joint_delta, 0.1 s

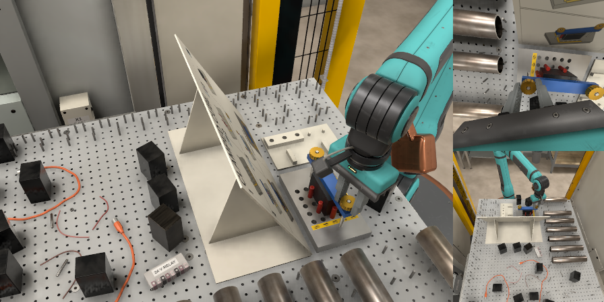R joints -17 -22 121 0 82 -166, 410 109 100, 0 0 -100, 6 -100 0, 29. Base. Camera 857 377 726, -38 -58 -72, -83 55 0

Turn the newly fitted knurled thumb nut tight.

R501500500500500829471 B500500500
